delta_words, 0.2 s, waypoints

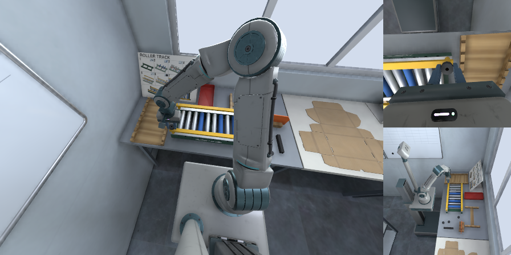R -110 602 376, 0 100 0, -100 0 9, 29. Base. Camera 731, 0 85 52, 100 0 0

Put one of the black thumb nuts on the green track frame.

R down 4 away 3 tipaway 0 close 29 B500500500
